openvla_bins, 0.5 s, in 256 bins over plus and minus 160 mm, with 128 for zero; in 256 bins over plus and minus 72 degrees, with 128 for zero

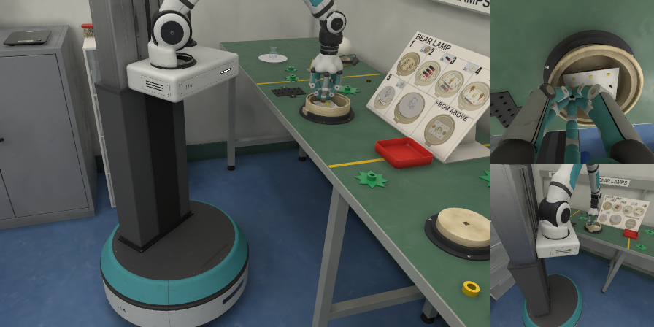R 277 -242 1465, -2 86 51, -72 34 -61, 11, tips 0 -14 147, 13 -4 147, 8 11 146, -8 10 146, -13 -4 146. Base. Camera 1387, 2 -86 -51

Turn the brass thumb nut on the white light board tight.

128 128 128 130 43 78 19 128 128 128 128 128 128 128 128 129 128 129 128 128 128 128 128 128 128
